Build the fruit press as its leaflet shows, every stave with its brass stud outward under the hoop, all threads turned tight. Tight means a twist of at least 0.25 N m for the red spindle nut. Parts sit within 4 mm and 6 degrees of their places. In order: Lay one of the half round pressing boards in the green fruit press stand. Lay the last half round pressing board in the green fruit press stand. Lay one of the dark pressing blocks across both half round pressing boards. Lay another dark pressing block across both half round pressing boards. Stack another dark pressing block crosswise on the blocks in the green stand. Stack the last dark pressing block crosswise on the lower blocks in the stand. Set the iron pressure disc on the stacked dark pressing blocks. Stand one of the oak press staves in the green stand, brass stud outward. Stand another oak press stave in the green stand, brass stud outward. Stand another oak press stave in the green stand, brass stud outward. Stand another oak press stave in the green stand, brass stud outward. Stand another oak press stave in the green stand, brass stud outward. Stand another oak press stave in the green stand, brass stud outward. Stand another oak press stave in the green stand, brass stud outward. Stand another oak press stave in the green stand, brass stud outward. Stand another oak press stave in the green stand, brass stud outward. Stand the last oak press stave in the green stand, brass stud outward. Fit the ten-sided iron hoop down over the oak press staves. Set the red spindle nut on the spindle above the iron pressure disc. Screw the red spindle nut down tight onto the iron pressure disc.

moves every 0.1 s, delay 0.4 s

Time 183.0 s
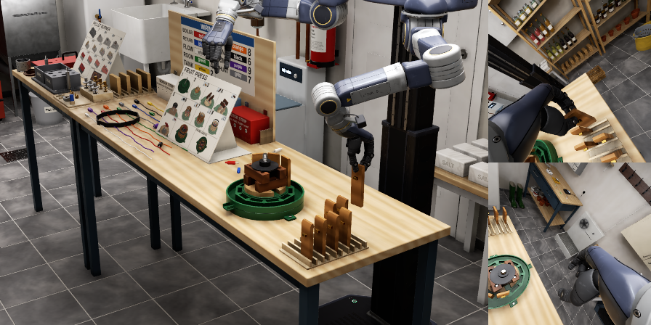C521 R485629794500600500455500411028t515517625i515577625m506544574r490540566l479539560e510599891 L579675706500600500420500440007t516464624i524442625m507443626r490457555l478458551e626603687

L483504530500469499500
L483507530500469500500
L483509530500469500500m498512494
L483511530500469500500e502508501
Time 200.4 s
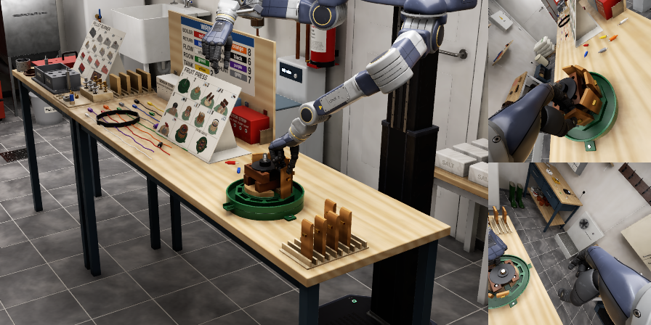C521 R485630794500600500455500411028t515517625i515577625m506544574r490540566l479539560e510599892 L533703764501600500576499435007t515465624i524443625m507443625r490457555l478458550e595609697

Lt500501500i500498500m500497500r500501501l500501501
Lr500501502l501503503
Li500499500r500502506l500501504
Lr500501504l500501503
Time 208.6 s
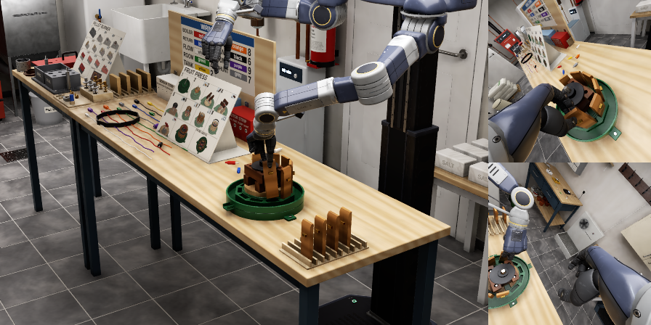C521 R485630794500600500455500411028t515517625i515577625m506544574r490540566l479539560e510599892 L520694757510599501522499402007t514464624i523442625m506443625r490457556l478458551e586619705

L502501499
L503503499
L502504499500500499500
L502504499
L501503501
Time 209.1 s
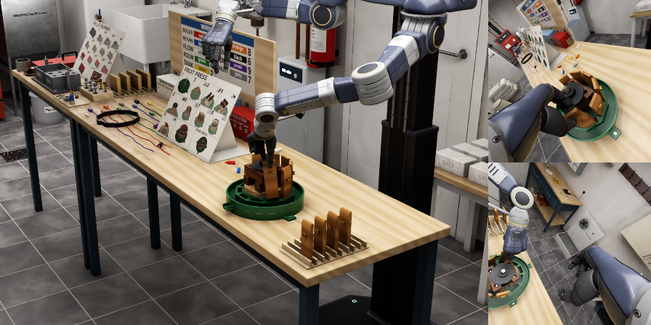C521 R485630794500600500455500411028t515517625i515577625m506544574r490540566l479539560e510599892 L520694756510600501522499402007t514464624i523443625m506443625r490457556l478458551e586619705

L501502502
L501502502
L501502501
L500501500
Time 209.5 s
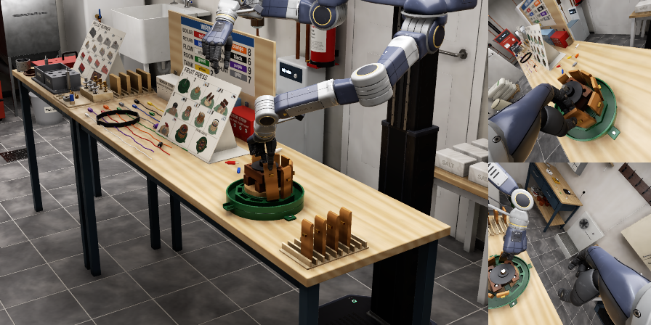C521 R485630794500600500455500411028t515517625i515577625m506544574r490540566l479539560e510599892 L521696756511599501521498402007t514464624i523443625m506443625r490457556l478458551e586620705

L499501500
L499501500
L500502499
L502503499500500501500t500482494i498510496m500510496
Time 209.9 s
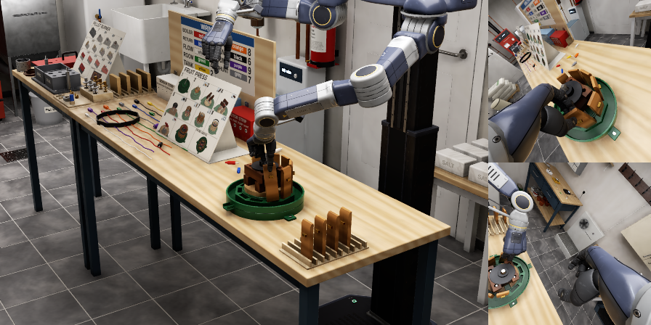C521 R485630794500600500455500411028t515517625i515577625m506544574r490540566l479539560e510599892 L520697757511599501521498402007t514464624i523443625m506443625r490457556l478458551e586621706

L504505499500500502500
L505506499500500502500
L501499500500500500500
Lt502480493
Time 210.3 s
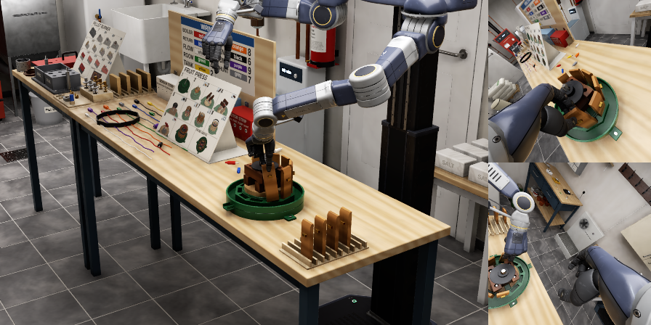C521 R485630794500600500455500411028t515517625i515577625m506544574r490540566l479539560e510599892 L519697757511599501521499402007t514464624i523443625m506443625r490457556l478458551e585621707

hold
hold
hold
Lt504481493m499510495
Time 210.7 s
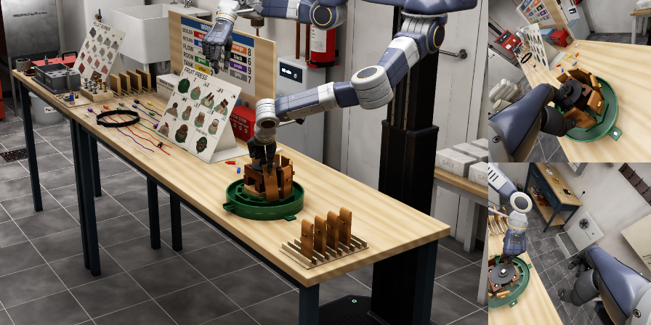C521 R485630794500600500455500411028t515517625i515577625m506544574r490540566l479539560e510599892 L520698757509600501521499402007t512465624i523444625m506443626r490457556l478458551e586622706

hold
L502495499500499500500
L502492499
L503493499500497501500
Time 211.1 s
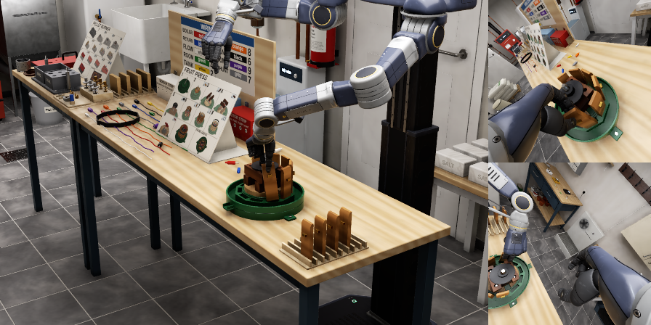C521 R485630794500600500455500411028t515517625i515577625m506544574r490540566l479539560e510599892 L519697757509600501521499402007t512465624i523444625m506443626r490457556l478458551e586621706

L504496499501496502500
L504498499501496502500
L504499499500496501500
hold
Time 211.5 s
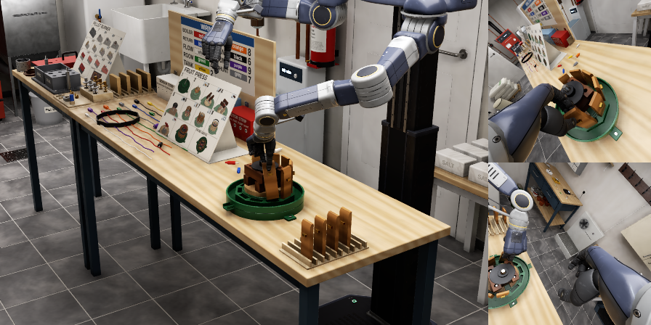C521 R485630794500600500455500411028t515517625i515577625m506544574r490540566l479539560e510599892 L520696757509600501522499403007t513465624i523444625m506443626r490457556l478458551e586621705

L501499500500499501500
hold
hold
Lt505480493i499508497
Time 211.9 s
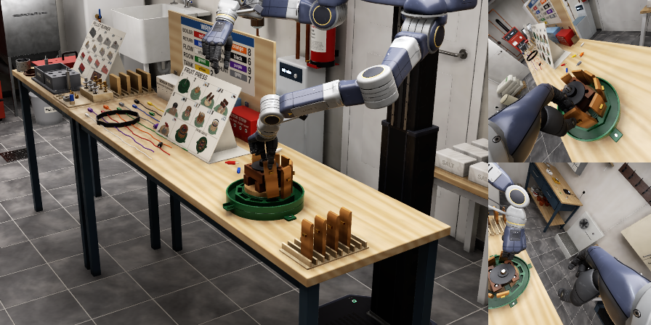C521 R485630794500600500455500411028t515517625i515577625m506544574r490540566l479539560e510599892 L521695756507600502528500404007t513465624i523444625m506443626r490457556l478458551e590621703

hold
L503500499
hold
hold
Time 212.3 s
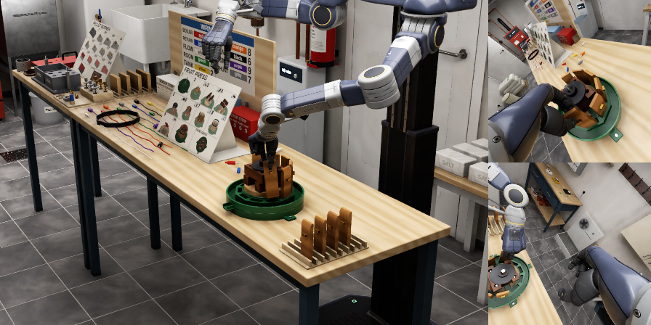C521 R485630794500600500455500411028t515517625i515577625m506544574r490540566l479539560e510599892 L520695756506600502529500404007t513465624i523444625m506443626r490457556l478458551e590621703

hold
L501500500501501500500
L501502500503503499500
L501504500505504499500
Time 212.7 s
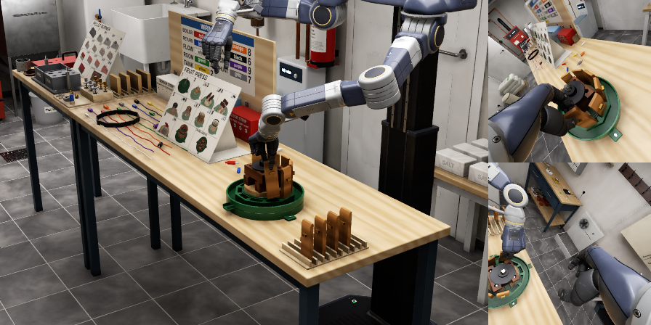C521 R485630794500600500455500411028t515517625i515577625m506544574r490540566l479539560e510599892 L521695756506600502529500404007t513465624i523443625m506443626r490457556l478458551e590621702

L501504500
L501504500501501500500
L501502502
L501501503
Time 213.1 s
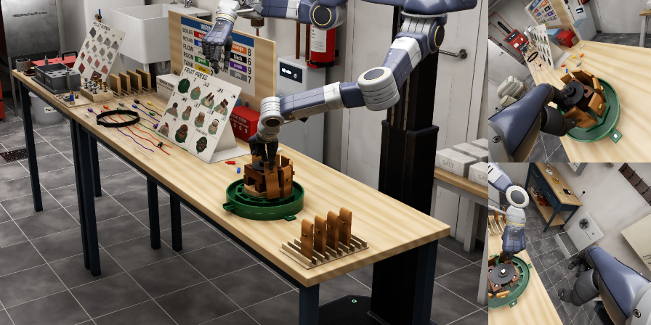C521 R485630794500600500455500411028t515517625i515577625m506544574r490540566l479539560e510599892 L521696756508600505526503404007t513465624i523443625m506443626r490457556l478458551e590622703

L500502502
L500502500e497499502
L499501499e497498502
L499500498e497500502
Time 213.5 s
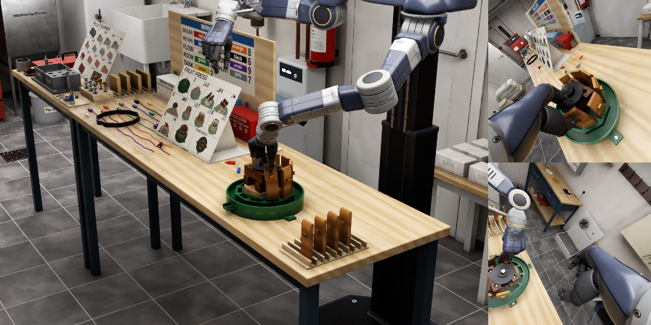C521 R485630794500600500455500411028t515517625i515577625m506544574r490540566l479539560e510599892 L521697757508599507525505403007t513465624i523443625m506443626r490457556l478458551e589624705

L500500499e498501502
L501501500e499502502
L503502500500500501500e501501500
L504503500500500502500
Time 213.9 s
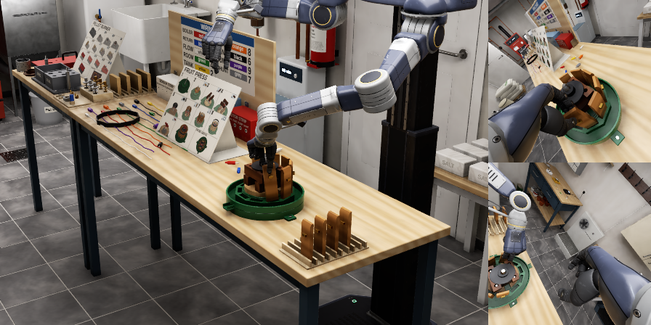C521 R485630794500600500455500411028t515517625i515577625m506544574r490540566l479539560e510599892 L520698757508599507525505403007t513465624i523443625m506443626r490457556l478458551e588624705

L505503500499500503500
L506504501499500503500
L506504501499500503500
L506503501499500503500
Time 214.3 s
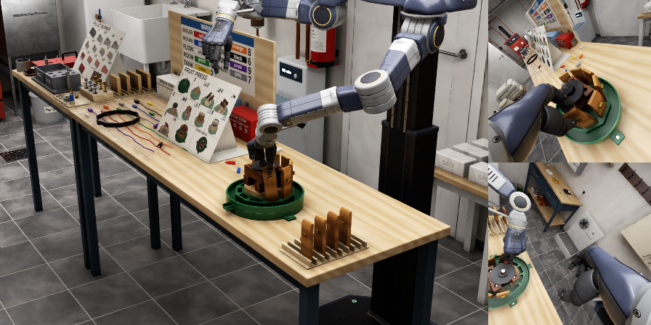C521 R485630794500600500455500411028t515517625i515577625m506544574r490540566l479539560e510599892 L520699757507600507525505403007t513465624i523443625m506443626r490457556l478458551e588625705

L505503501499500503500
L505504501500500503500
L505504501500500503500
L504504500499500503500t504486496i499506498m500508497
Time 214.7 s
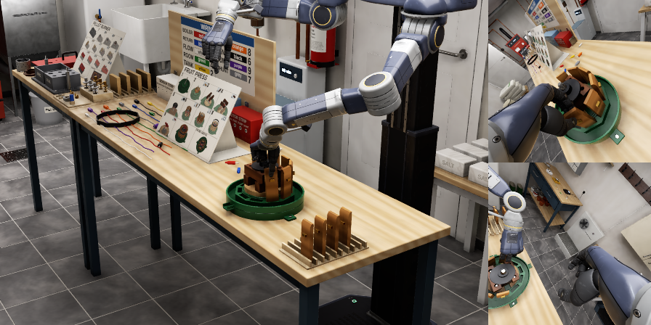C521 R485630794500600500455500411028t515517625i515577625m506544574r490540566l479539560e510599892 L521701757503600506525505403007t514465624i523443625m506443626r490457556l478458551e591626704

Lt501496499i500502499m500502499
Lt500501500i500499500m500499500
Lt500502500i500498500m499497500
Lt500503500i500497500m500497500
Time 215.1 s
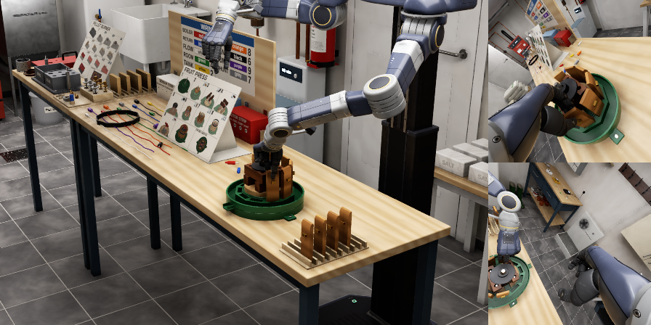C521 R485630794500600500455500411028t515517625i515577625m506544574r490540566l479539560e510599892 L523703757498600505525505403007t514465624i523443625m506443626r490457556l478458551e594627703

Lt500503500i500497500m500497500
Lt500502500m500496500r500501502l500501501
Lt501500500r500502504l501502503
Li500499500m500498500r500502504
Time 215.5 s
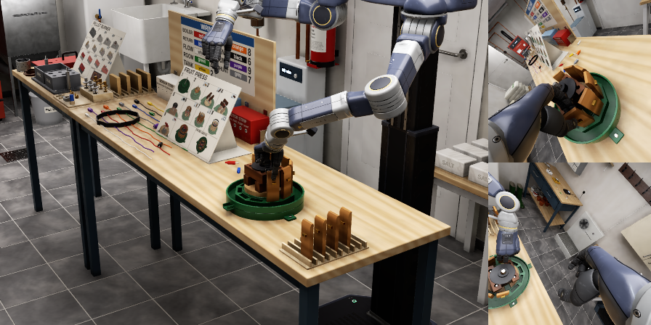C521 R485630794500600500455500411028t515517625i515577625m506544574r490540566l479539560e510599892 L523704757497600504524505403012t514468625i523441625m506441626r490457556l478458551e595627702

L501500501m500498500
Lr500500502l500500501
Ll500500501
Lm500497501l500500501
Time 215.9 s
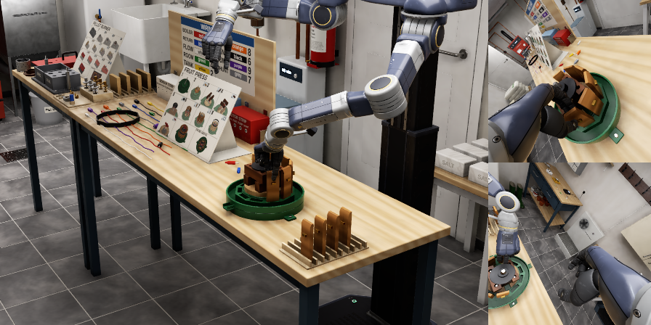C521 R485630794500600500455500411028t515517625i515577625m506544574r490540566l479539560e510599892 L523704757497600504524505403016t514469625i523438625m506438626r490458559l478460553e595627702

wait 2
L501494500m500496501
L501486500
L502475499500498500500m500499500r500500501l500500501e501485493
L504464497500496500500m500502500r500500502l500500502e505477488
L509464492500489500500r500501503e517476483
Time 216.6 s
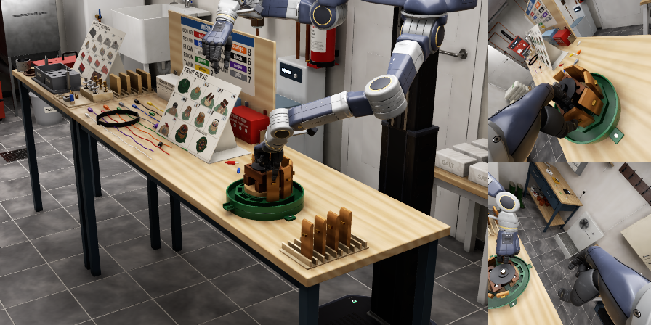C521 R485630794500600500455500411028t515517625i515577625m506544574r490540566l479539560e510599892 L523704757497600504524505403016t514469625i523438625m506438625r490459561l478460555e595627703

L515474484500479500500r500501503l501500502e530478480
L518486480500473500500r500500502e535478481
L519495479500471499500r500500502l500500501
L518501479500470499500l500500501
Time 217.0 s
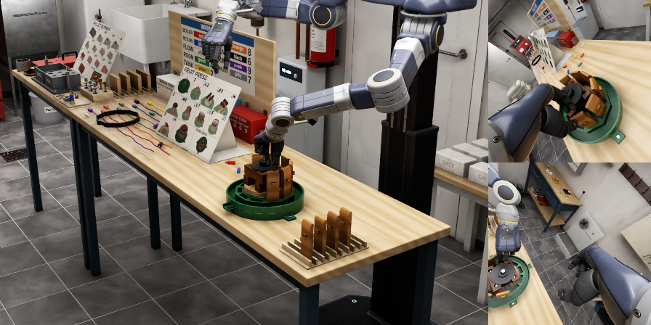C521 R484630794500600500455500411028t515517625i515577625m506544574r490540566l479539560e510599892 L523693757497600504527505404018t514469625i523438625m506435626r490459562l478460556e596621699

L517504479499470499500
L517504481499473499500e510468496
L517504483500475500500l501501501
L517504484501476500500e534522497
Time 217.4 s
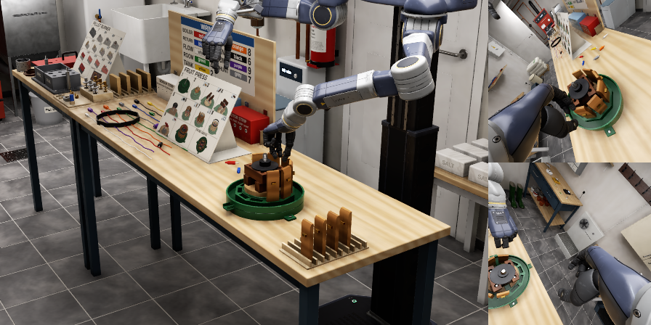C521 R485630794500600500455500411028t515517625i515577625m506544574r490540566l479539560e510599892 L530686749496600503561504421017t514469625i523438625m506437626r490459565l479460558e610610691

L519504481501474499500e553553500
L522505475500471499500i500499500e553551507
L524506472499471500500
L525507469499471500500t501501500
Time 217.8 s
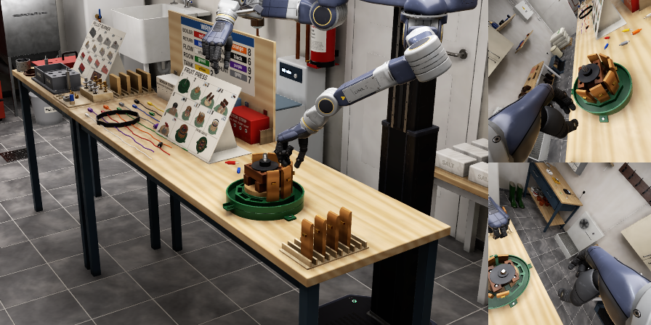C521 R485630794500600500455500411028t515517625i515577625m506544574r490540566l479539560e510599891 L537688739497600500588503453017t514469625i523438625m506437626r490460566l479461559e617598688

L528508466500472499500
L531509464500473498500t500501500i500499500m500499500
L532509463500477498500t500501500e535508517
L532509462500481499500t500501500i500499500e531501515
